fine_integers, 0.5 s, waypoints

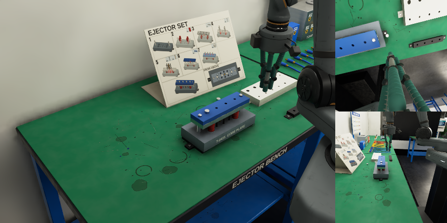R 387 -296 160, -1 0 -100, 24 -97 0, 15. Base. Camera 92 699 722, 47 -68 -56, -82 -57 0
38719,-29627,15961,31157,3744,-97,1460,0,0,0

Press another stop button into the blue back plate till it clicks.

47294,-17985,18300,31204,3766,-58,755,-1,-5,1
